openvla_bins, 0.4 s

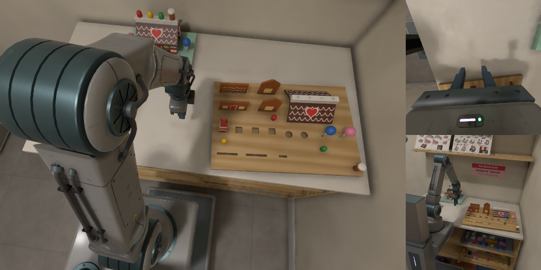R -70 -87 740, 0 34 94, 10 -93 34, 38. Base. Camera 797, 0 -34 -94

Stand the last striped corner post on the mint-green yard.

199 141 126 129 126 122 87 128 128 128
